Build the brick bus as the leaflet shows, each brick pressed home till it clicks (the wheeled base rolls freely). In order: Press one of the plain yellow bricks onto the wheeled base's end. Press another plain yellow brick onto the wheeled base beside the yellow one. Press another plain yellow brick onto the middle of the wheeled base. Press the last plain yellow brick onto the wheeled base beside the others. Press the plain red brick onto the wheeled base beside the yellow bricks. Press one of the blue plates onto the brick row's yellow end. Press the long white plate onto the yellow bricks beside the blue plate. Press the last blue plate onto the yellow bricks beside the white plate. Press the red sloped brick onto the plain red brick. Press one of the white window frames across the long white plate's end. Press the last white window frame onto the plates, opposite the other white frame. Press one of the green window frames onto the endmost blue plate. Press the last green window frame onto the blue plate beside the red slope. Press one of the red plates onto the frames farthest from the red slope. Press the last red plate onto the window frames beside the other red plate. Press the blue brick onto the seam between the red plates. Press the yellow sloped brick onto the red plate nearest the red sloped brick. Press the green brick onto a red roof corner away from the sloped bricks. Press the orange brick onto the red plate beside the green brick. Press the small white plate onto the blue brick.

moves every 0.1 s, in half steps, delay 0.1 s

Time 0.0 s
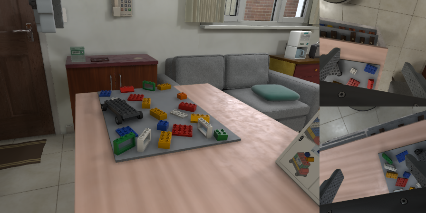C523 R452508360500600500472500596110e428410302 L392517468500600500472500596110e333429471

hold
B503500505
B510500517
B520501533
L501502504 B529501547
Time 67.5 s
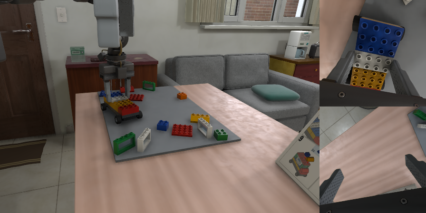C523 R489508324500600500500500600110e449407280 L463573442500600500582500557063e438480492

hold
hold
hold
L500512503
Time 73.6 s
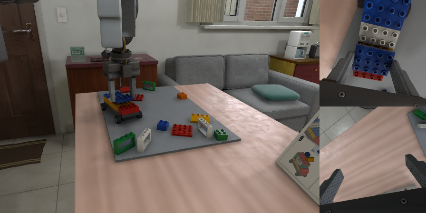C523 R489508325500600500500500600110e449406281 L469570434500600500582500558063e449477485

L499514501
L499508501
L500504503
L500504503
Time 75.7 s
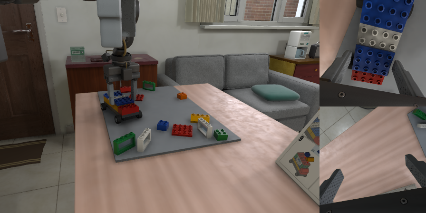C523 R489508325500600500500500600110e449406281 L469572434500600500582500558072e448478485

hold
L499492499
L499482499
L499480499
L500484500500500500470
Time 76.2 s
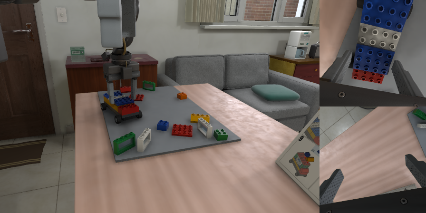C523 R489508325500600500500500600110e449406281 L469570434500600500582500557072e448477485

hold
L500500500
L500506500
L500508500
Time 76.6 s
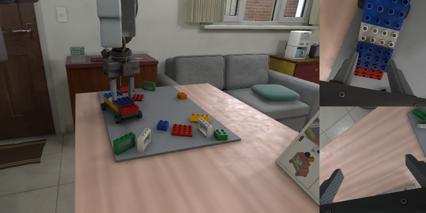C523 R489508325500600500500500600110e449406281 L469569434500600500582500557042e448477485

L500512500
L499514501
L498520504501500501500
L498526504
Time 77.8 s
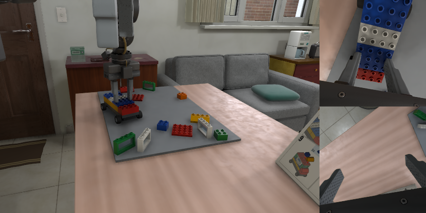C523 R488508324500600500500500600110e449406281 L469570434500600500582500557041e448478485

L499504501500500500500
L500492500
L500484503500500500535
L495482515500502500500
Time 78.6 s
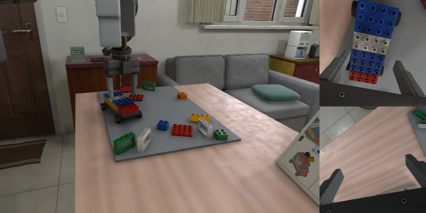C523 R489508324500600500500500600110e449406281 L468568444500600500584500555076e436477493

L485500631500514500500
L482498639500514500500
L484498638501516499500
L485500637501516499500
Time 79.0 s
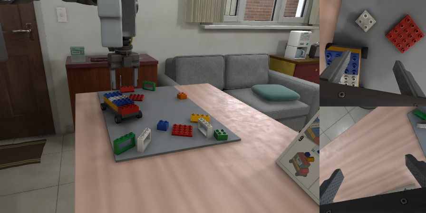C523 R489508325500600500500500600110e449406281 L464567471500600499589501546076e414481501

L487504635503516500500
L487518618503512500500
L491530593501510499500
L493536563501508499500
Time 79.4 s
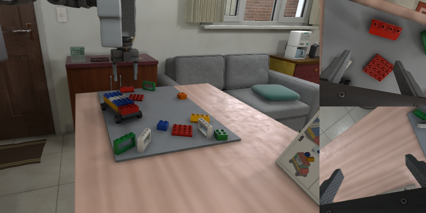C523 R489508325500600500500500600110e449406281 L461571498500600499593500536076e404483503

L499532540
L501520518503502500500
hold
hold
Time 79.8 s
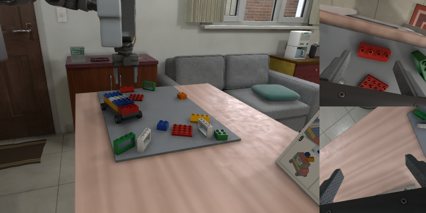C523 R489508325500600500500500600110e449406281 L461575504500600500594500534076e405484503

hold
hold
L501514501
L501530501
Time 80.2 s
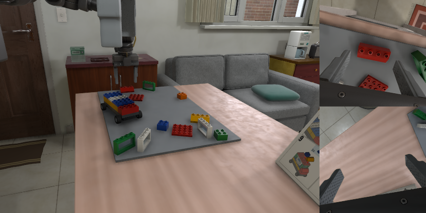C523 R489508325500600500500500600110e449406281 L461576504500600500594500534076e405484503

L500538500
L500536500
L500528500
L500518500500500500475
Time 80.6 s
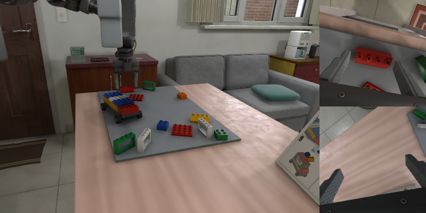C523 R489508325500600500500500600110e449406281 L461583504500600500594500534076e408485502

L500508500
hold
hold
L500498497
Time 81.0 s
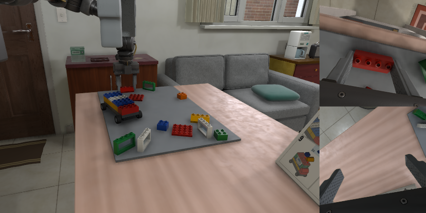C523 R489508325500600500500500600110e449406281 L461585504500600500594500534063e408485502

L502486487
L504470475500498500500
L507446452500496500500
L511428430500492500500
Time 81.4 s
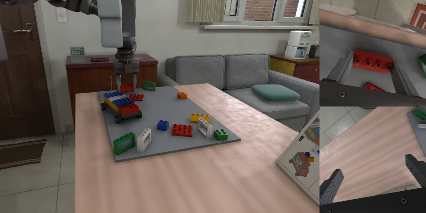C523 R489508325500600500500500600110e449406281 L462579499500600500593500536063e407484502

L515428404500490500500
L518442385499490501500
Re500502500 L522468373499488501500e564478487
L523488369499488501500e583476478
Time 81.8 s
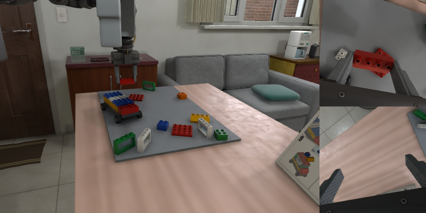C523 R489508325500600500500500600110e449406281 L466567477500600501590499543063e414481501

L520496369499488501500e593478471
L519500365499488501500e603482464
L519502368499488501500e611486452
L519502370499488501500e612488442
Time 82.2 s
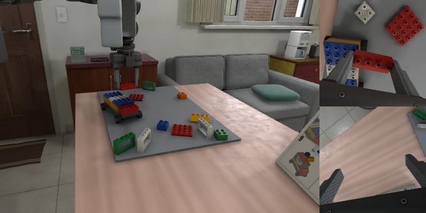C523 R489507325500600500500500600110e449406281 L470567453500600501587499550063e435477493

L517500383499488501500e604480436
L515500399497490500500e590474433
L511500427
L506500454500496500500
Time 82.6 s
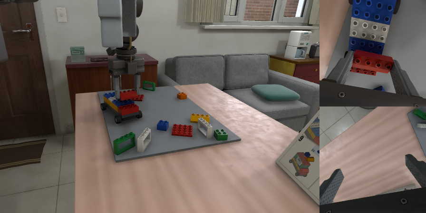C523 R489508325500600500500500600110e449406281 L473567431500600501583500556063e453473481

L504504475
L500510492
L500510500
hold
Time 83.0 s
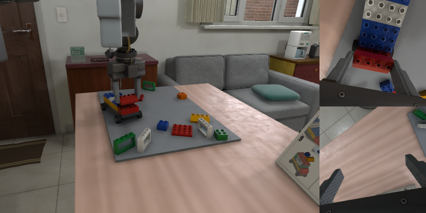C523 R489508325500600500500500600110e449406281 L474568426500600500582500557063e457474478

L500500500
hold
hold
L500506500
L500514500
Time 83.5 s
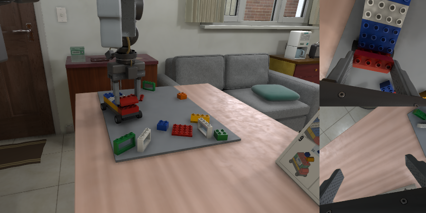C523 R489508325500600500500500600110e449406281 L474569426500600501582500557063e457474478

L500514503
L498508504
L498504504
L499504501
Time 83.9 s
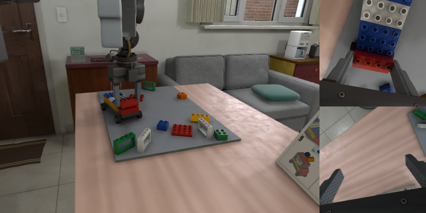C523 R489508325500600500500500600110e449406281 L474571427500600501582500557063e456476478

L500510500
L501516501499500501500
L500522503
L498526504
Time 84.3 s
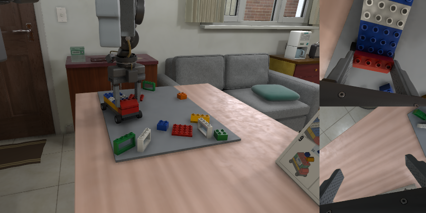C523 R489508324500600500500500600110e449406281 L474572427500600500582500557063e456477479

L498524504
hold
hold
L500512503
L500504500500500500513
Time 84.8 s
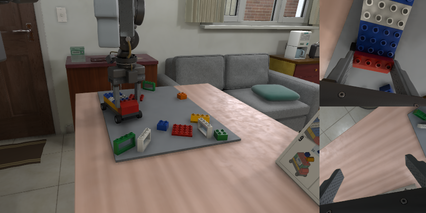C523 R489508324500600500500500600110e449407281 L474572427500600500582500557063e456477479

L501502499
hold
L499500499
L499496499
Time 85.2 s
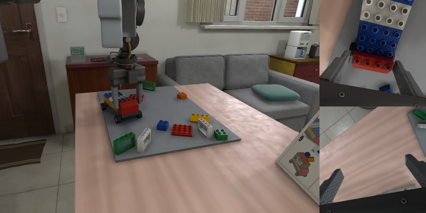C523 R489508325500600500500500600110e449407281 L474572427500600500582500557076e456477479

L500486500
L501474499
L504466499500504500500
L510466496500508500500
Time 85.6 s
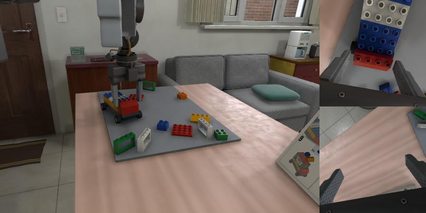C523 R489508325500600500500500600110e449406281 L474568427500600500583500556076e456474479

L526476490500520500500e512476486
L543490485500536500500
L563498480500554500500
L577502474500566500500
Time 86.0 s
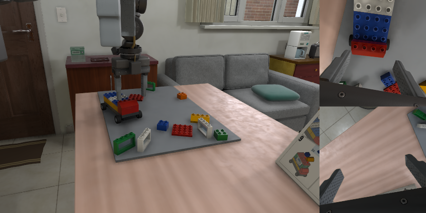C523 R489508325500600500500500600110e449406281 L483564424500600500594500535076e460471475

L587500471500574500500
L595500467501582499500e549490438
L595502467501584499500e548486434
L595502467499584499500
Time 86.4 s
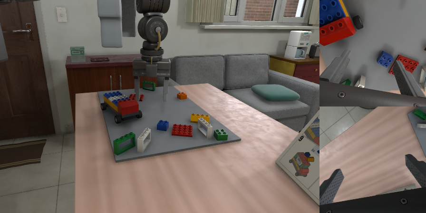C523 R489508325500600500500500600110e449407281 L499565419499600500599501487076e470470462

L597506467499584499500
L596512468500582497500
L595518469501582499500
L590520471501578499500
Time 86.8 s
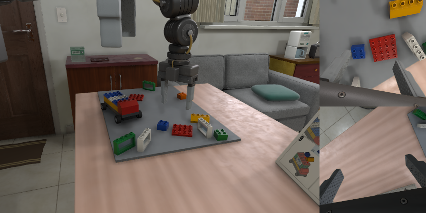C523 R489508325500600500500500600110e449406281 L519566412500600500575500434076e479470446

L579520473500568497500
L564516478500556497500
L543512487500538500500
L524508494500524500500
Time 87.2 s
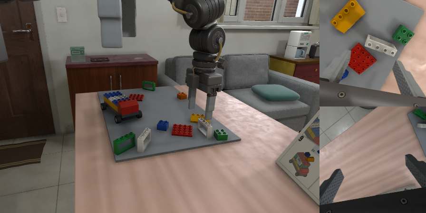C523 R489508325500600500500500600110e449406281 L534570407500600500539500408076e484473431

L513504496
hold
hold
hold
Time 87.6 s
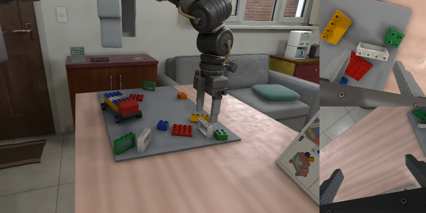C523 R489508325500600500500500600110e449407281 L536571406500600500532500405076e485474429

hold
L499518501
L500536503
L500548503500498500500
L501544501
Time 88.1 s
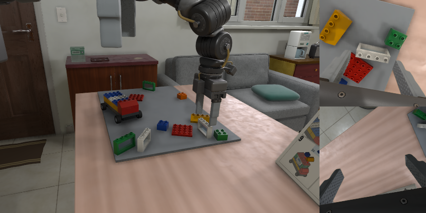C523 R489508325500600500500500600110e449407281 L536577407500600500533500406076e485478428

L500534500e501534499
L500520500500500500475e500528500
L499510501e500512500
L500502500e501502499
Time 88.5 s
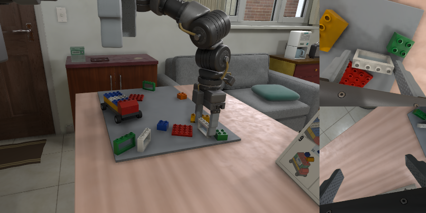C523 R489508325500600500500500600110e449407281 L537582407500600500533500406075e486483428

hold
hold
hold
L497498500
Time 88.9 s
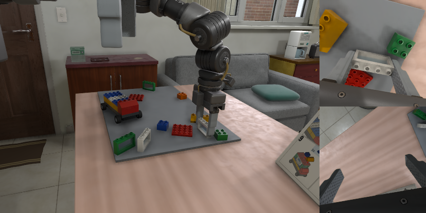C523 R489508325500600500500500600110e449406281 L537582407500600500533500406063e486483428

L494486503
L486468508
L468444519500496500500
L447426531500494500500
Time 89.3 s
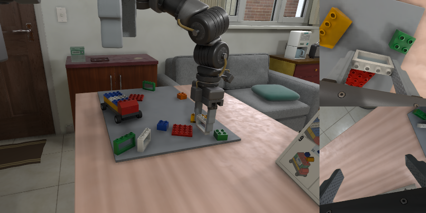C523 R489508325500600500500500600110e449406281 L533576408500600500534500406063e484478434

L422422545500490500500
L402428556500488500500
L387450567499488501500
L381474569500488503500e428476611
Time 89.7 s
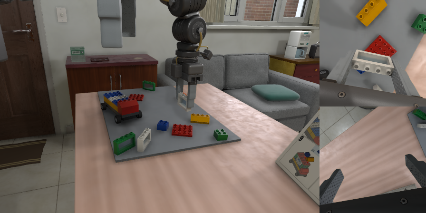C523 R489508325500600500500500600110e449406281 L515562419501600500541500409063e473468457

L377490571500486503500e423490605
L377496568500484503500e417496599
L379500569499486501500e410506594
L380502568501486501500e409506584
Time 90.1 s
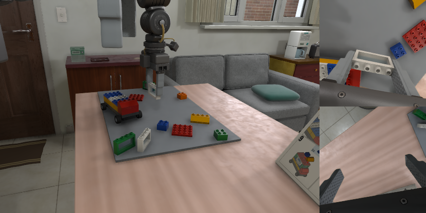C523 R489508325500600500500500600110e449407280 L490560433501600500550499413063e456467477

L392502563501488501500
L409500552500490503500
L434504537500492503500
L454508524500494500500
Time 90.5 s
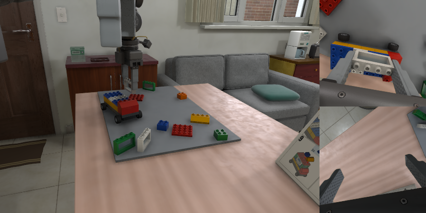C523 R489508325500600500500500600110e449407280 L471561444500600500556500417063e439469490

L477516513
L491522505
L499516501501500501500
hold
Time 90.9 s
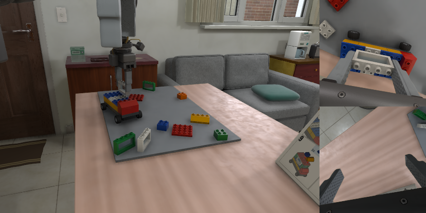C523 R489508325500600500500500600110e449407280 L468564446500600500557500418063e437472492

hold
hold
L500506500
L501512501
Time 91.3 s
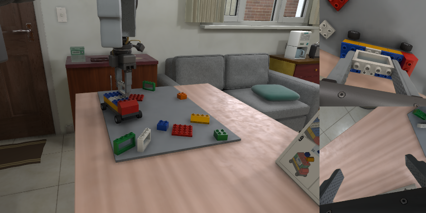C523 R489508325500600500500500600110e449407280 L468565446500600500557500418063e437472492

L501512501
L501506501
L501504501
L501504501
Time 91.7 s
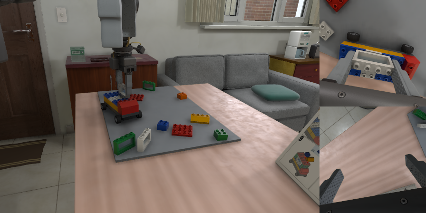C523 R489508325500600500500500600110e449407281 L468566446500600500557500418063e437473492

L501508501
L500514503
L500516503
L500518503
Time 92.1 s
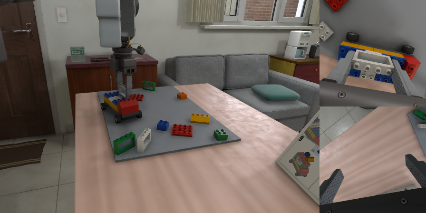C523 R489508324500600500500500600110e449407281 L468567446500600500557500418063e437474492

L500518503
hold
L498518504
hold
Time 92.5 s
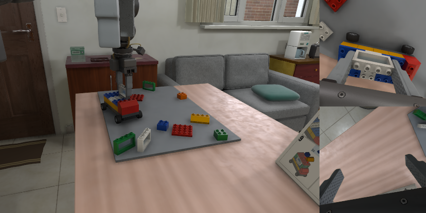C523 R489508324500600500500500600110e449407281 L468567446500600500557500418063e437474492

hold
hold
L500510503
L499502501500500500513
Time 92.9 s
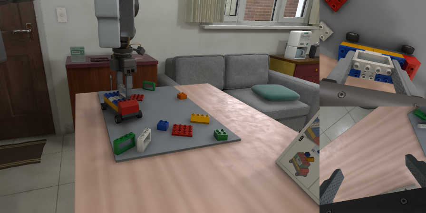C523 R489508324500600500500500600110e449407281 L468567446500600500557500418063e437474492

L500500500
hold
hold
L499496499
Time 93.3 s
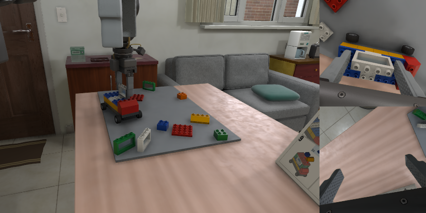C523 R489508325500600500500500600110e449407281 L468568446500600500557500418076e437474492

L500486500
L500474500
L503456494500502500500e496472501
L505446487500504500500e503462492
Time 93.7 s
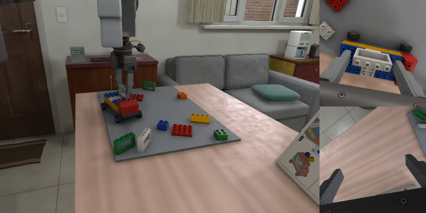C523 R489508325500600500500500600110e449406281 L468562446500600500557500418076e436471492

L511456468500512500500e523468481
L517476448500520500500e545478469
L528490427500532500500e571480450
L534500411500538500500e587480432
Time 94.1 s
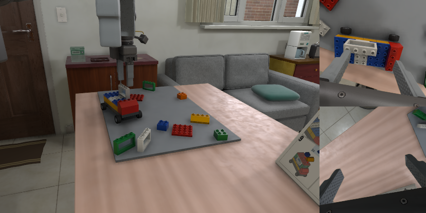C523 R489508325500600500500500600110e449406281 L472556437500600500545500411076e445465486

L539504395500544500500
L541508391500546500500
L542514387500548500500
L539526390499548501500
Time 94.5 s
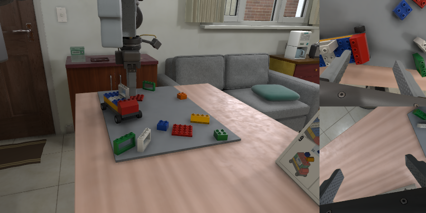C523 R489508325500600500500500600110e449406281 L480558415500600501514501401076e465463467

L539540390499548501500e576520394
L539548398499544499500e565524393
L534544411499538499500
L527538429499530499500
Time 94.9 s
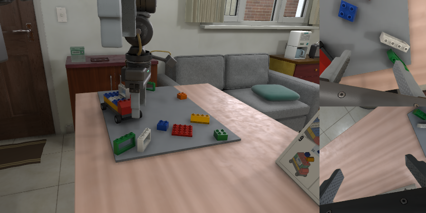C523 R489508325500600500500500600110e449406281 L488567393499600500482500402076e479468446

L517526451499520499500
L511518471499514499500
hold
L502502496
